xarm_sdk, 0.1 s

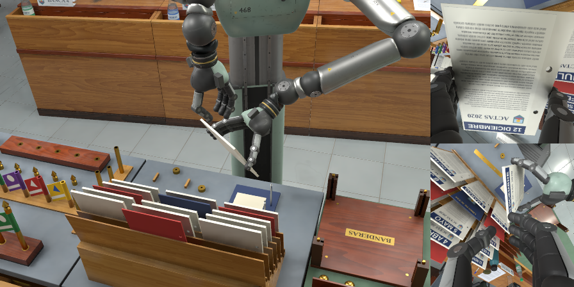R 538 -169 452, 1 9 -100, -54 84 7, 20, tips 0 -19 144, 23 18 147, 0 18 147, -23 18 146. L 463 -134 270, 42 -75 -50, 82 56 -15, 126, tips 0 83 140, 23 -81 143, 0 -81 143, -23 -80 143. Base. Camera 1560 -166 1165, -78 -1 -62, 4 100 -6
right.set_servo_cartesian([537.7, -169.4, 452.1, 175.8, 3.0, -147.1])
right.set_gripper_position(133)
right.move_thumb(0.0, -19.3, 144.4)
right.move_index(23.0, 18.3, 146.6)
right.move_middle(0.0, 18.2, 146.6)
right.move_ring(-23.0, 17.9, 146.2)
left.set_servo_cartesian([462.7, -134.2, 269.6, -163.8, 58.5, 138.1])
left.set_gripper_position(850)
left.move_thumb(0.0, 82.8, 140.1)
left.move_index(23.0, -80.6, 142.9)
left.move_middle(0.0, -80.5, 143.0)
left.move_ring(-23.0, -80.4, 143.1)
base.move(0.0, 0.0, 0.0)

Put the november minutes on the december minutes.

right.set_servo_cartesian([601.2, -175.5, 434.8, 181.3, 5.3, -138.7])
right.set_gripper_position(141)
right.move_thumb(0.0, -20.4, 144.6)
right.move_index(23.0, 18.2, 146.6)
right.move_middle(0.0, 19.2, 146.6)
right.move_ring(-23.0, 19.2, 146.2)
left.set_servo_cartesian([463.3, -122.9, 235.8, -165.5, 44.7, 142.3])
left.move_thumb(0.0, 63.6, 148.2)
left.move_index(23.0, -68.9, 147.5)
left.move_middle(0.0, -69.8, 147.5)
left.move_ring(-23.0, -69.8, 147.6)
base.move(0.0, 0.1, 0.0)
